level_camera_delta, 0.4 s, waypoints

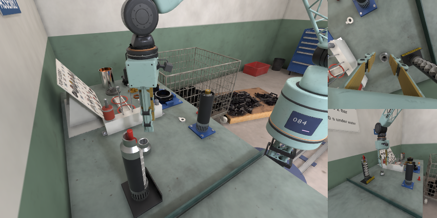R -57 356 462, 2 100 1, -3 1 -100, 57. Base. Camera 508, 0 55 83, 100 1 0

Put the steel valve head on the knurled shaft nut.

R471550486499483502500 B500500500
